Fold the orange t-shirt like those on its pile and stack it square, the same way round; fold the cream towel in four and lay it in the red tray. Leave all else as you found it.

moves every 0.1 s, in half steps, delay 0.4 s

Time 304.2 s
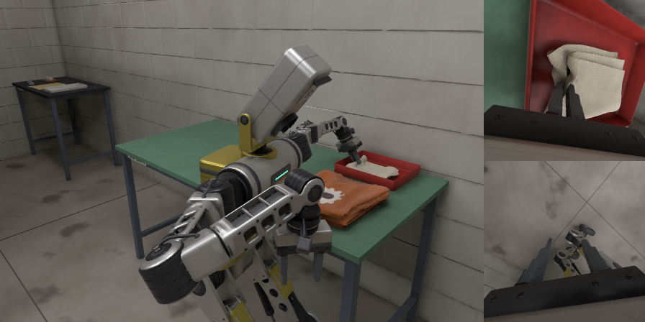C521 R528631411500600500400500490059e467600381 L639668662545588484555459427008e567614616

hold
hold
hold
hold
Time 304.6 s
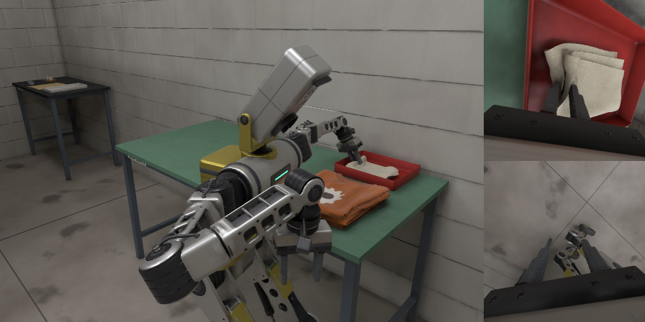C521 R528631411500600500400500490059e467600381 L639668662545588484555459427019e567614616

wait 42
L500500500500498500510
L502500499501498502500
L501498497
L502492499503500501500
L499486503502500499504
L495480506502500499500
L492474507502500499500
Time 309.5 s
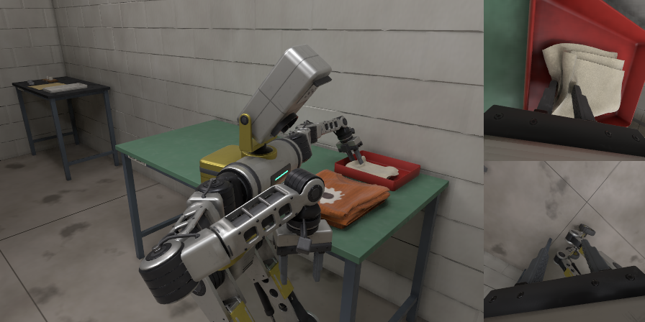C521 R528631411500600500400500490059e467600381 L639668662544588485556460427029e567614616

L490466507504500499500
L490460507506498498508
L489450506511496503500
L489442499515496508506
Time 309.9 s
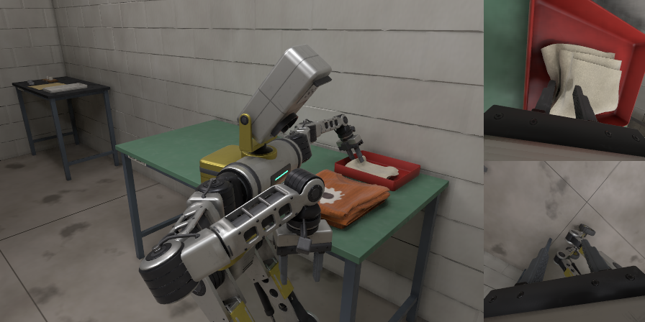C521 R528631411500600500400500490059e467600381 L639665662544589486556461427033e566613617

L491436486516498512500
L495434472517502515506
L502432453519504519500
L507434435519506521506
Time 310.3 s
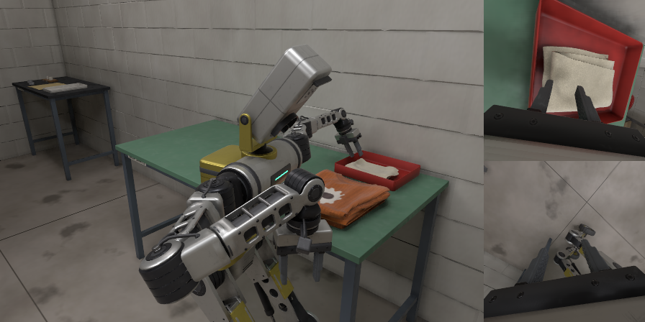C521 R528631411500600500400500490059e467600381 L636657664544589491557465426041e560610618

L509442417518506524500
L512452406514508523500
L517464400509510522500
L515474407504510520500
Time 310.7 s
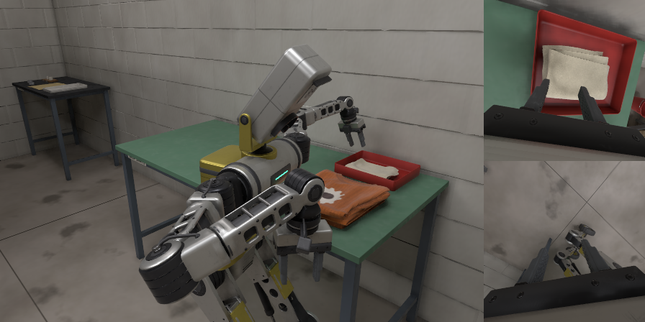C521 R528631411500600500400500490059e467600381 L635642658534594503559481422053e555601619

L509488443502506512500
L502496480
hold
hold
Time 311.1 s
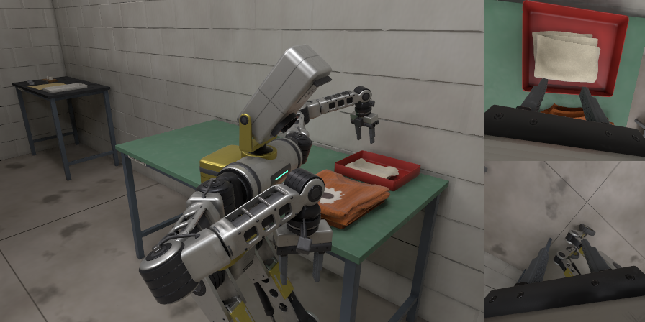C521 R528631411500600500400500490059e467600381 L638631638518597513556500417059e559594618

L530514495503496497497
L558528490507492496495
L568538489507490496500
L563538495509490495496
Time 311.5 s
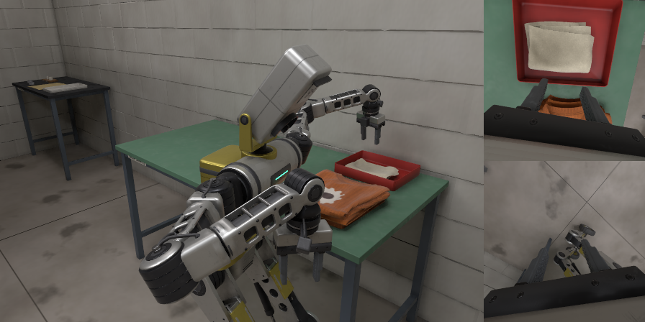C521 R528631411500600500400500490059e467600381 L639630631514598513554504416059e562593617

L558538496508490493500
L554542498508490493497
L549544503509490495500
L546546506509492495497
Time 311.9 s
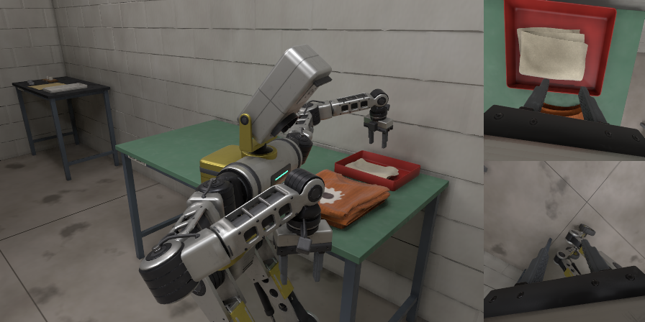C521 R528631411500600500400500490059e467600381 L648634629515597517558506419054e569595615

L541546510508492493500
L536548514506492494500
L531552518507494496500
L529556518505494496497
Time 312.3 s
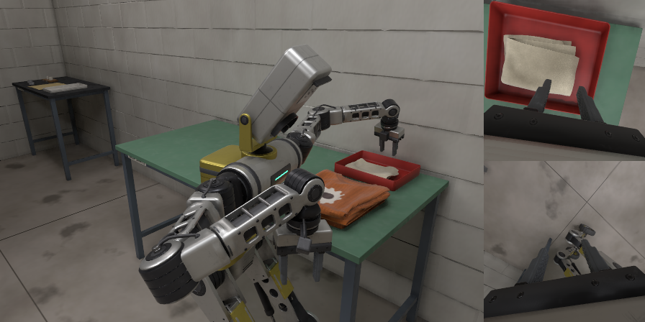C521 R528631411500600500400500490059e467600381 L660643629517595525564508424047e579598612

L526558517505496494500
L524558516505496494500
L514536510
L505512503
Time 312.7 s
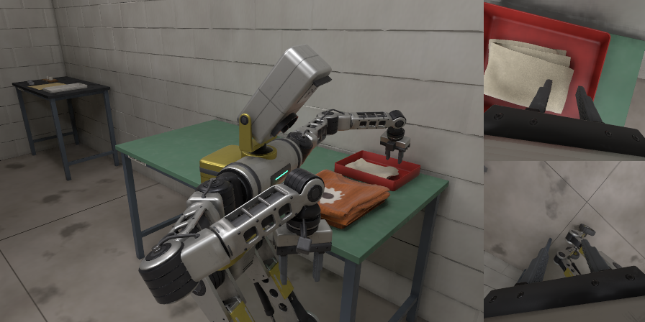C521 R528631411500600500400500490059e467600381 L668654632519593531569510428044e586602608

hold
hold
L496514493
L492526488
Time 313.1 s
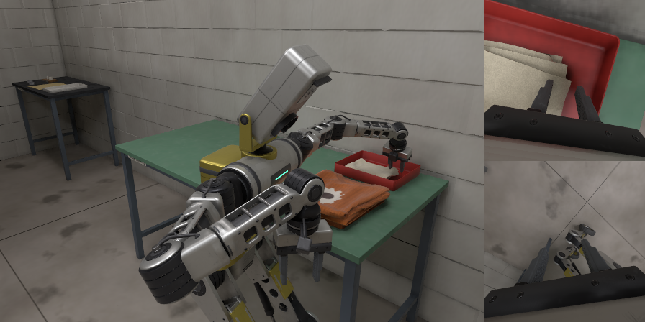C521 R528631411500600500400500490059e467600381 L673665635521592534571510431041e591605604

L493526492
L499520496
L499516498
L500512500
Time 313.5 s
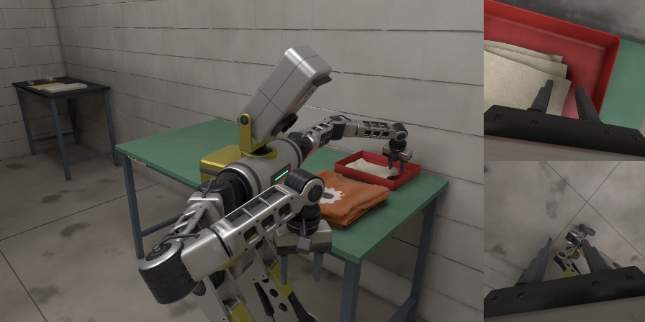C521 R528631411500600500400500490059e467600381 L673666634521592534571510430041e590605605

L500508500
hold
hold
L498506501501498502495
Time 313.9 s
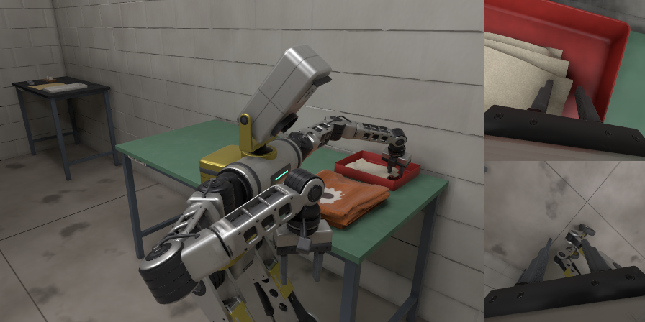C521 R528631411500600500400500490059e467600381 L672671633521592534571510431041e590605605

L497504503503498503490
L499504503504498505500
L499506503504498505493
L497504503504496505500
L497504503504496505496
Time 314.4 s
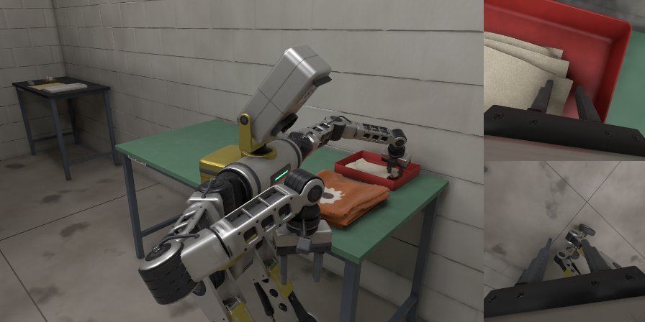C521 R528631411500600500400500490059e467600381 L671671634520591535572510431036e591606605

L495506506504498505500
L495504506506498505496
L495504504506498505500
L497504503504498505496
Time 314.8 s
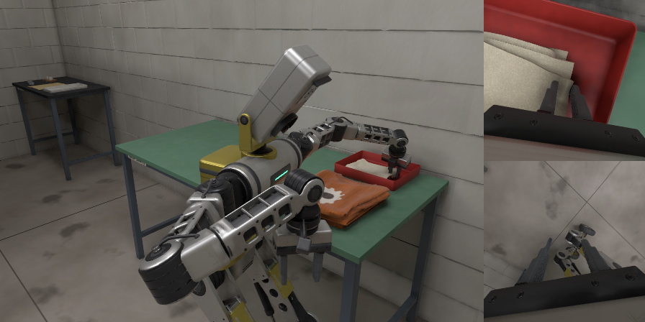C521 R528631411500600500400500490059e467600381 L671671634517591538573515433024e592607604

L497504503504498505500
L497504503503498503494
L497504503503498503494
L495504504
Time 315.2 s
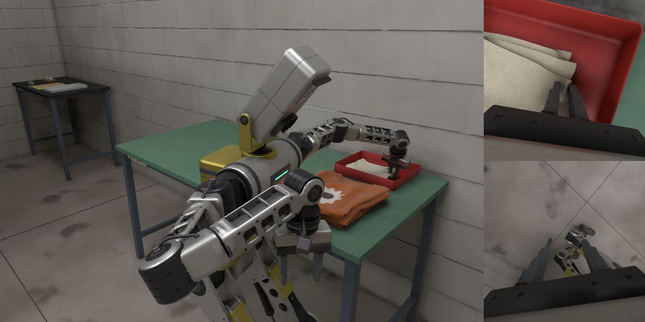C521 R528631411500600500400500490059e467600381 L670671635513590542573520435016e593607603

L497504503
hold
hold
hold
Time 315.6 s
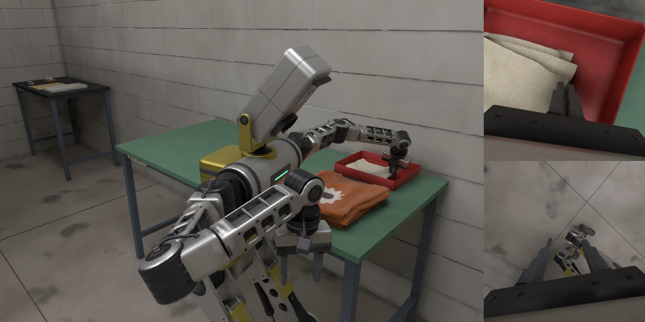C521 R528631411500600500400500490059e467600381 L669671636510589545573523436007e594608602

hold
L501496502500498500500
L503490501
L505488503498496501500
L506488505497496499490
L509492508499498498500
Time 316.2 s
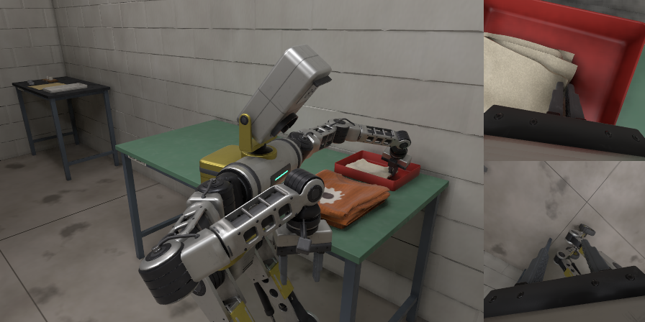C521 R528631411500600500400500490059e467600381 L669671636510589545573524436007e593608602

L510494512501496497500
L514496510501496497500
L514496512501496497500
L512498513501496496500
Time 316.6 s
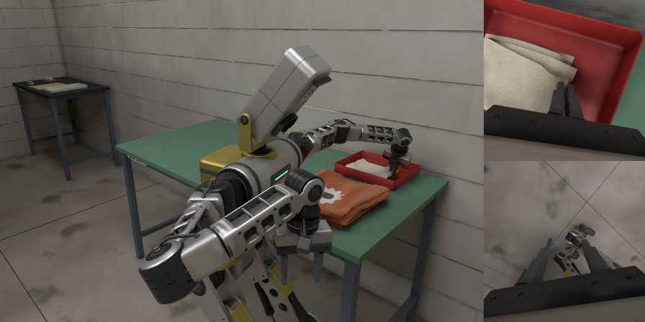C521 R528631411500600500400500490059e467600381 L670668636509589544575523438004e594608601

L512502513501496496500
L511504513501496497500
L510504512501496497500
L506502506499496498500
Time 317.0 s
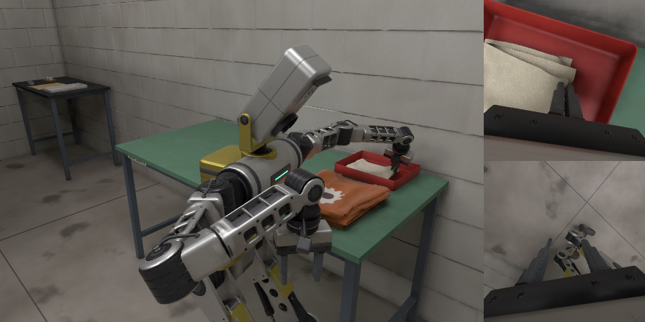C521 R528631411500600500400500490059e467600381 L672667639510589545577522440004e597610599

L503502503
hold
hold
L500490500
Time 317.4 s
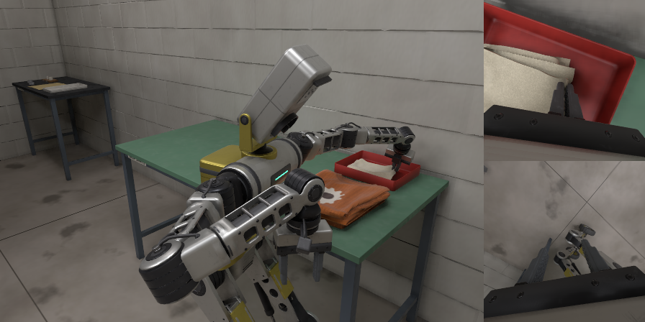C521 R528631411500600500400500490059e467600381 L675668642510589545579520442004e601611595

L499480503501498497500
L497476505
L497478505501498497500
L499478504503496497500
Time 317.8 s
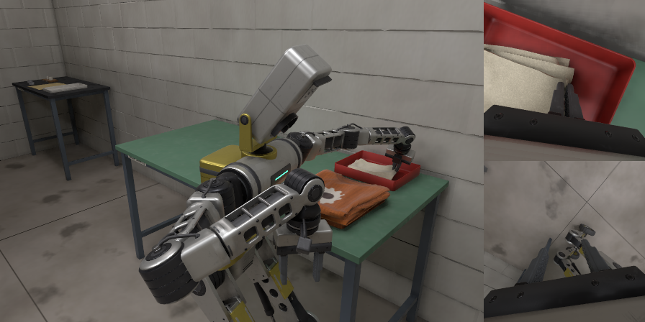C521 R528631411500600500400500490059e467600381 L675668642510589545580520443004e602612593

L500478506503496495500
L501478508503498495500
L499480509503498495500
L499488504501498497500
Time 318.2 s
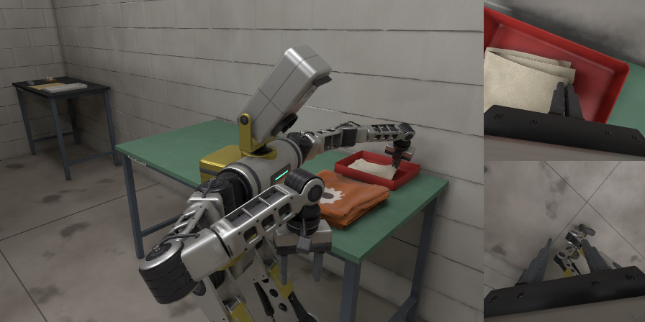C521 R528631411500600500400500490059e467600381 L675663643511588546580519443004e600610596

hold
hold
L503508501
L506516505503500497500
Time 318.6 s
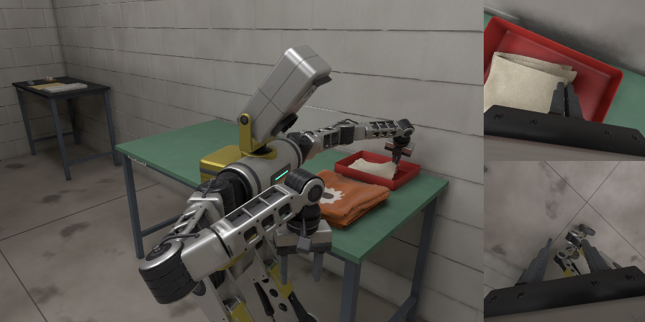C521 R528631411500600500400500490059e467600381 L675659644513587548582517445004e598609598

L508520504
L505520503503498497500
L505520503503498497500
L505520503503500497500
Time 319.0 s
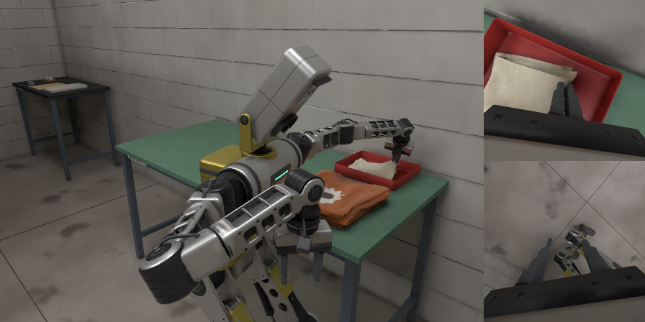C521 R528631411500600500400500490059e467600381 L675659644513587548582517446004e598609597

L504522501501500497500
L504520501
L502512499
hold
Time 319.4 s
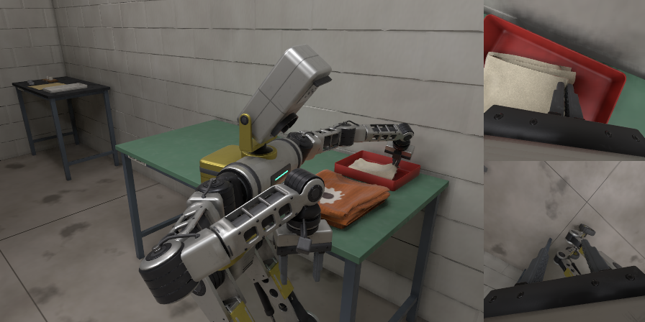C521 R528631411500600500400500490059e467600381 L676663645515585550583517447004e599610597

hold
hold
L502500499500500500512
L504500499500500500526
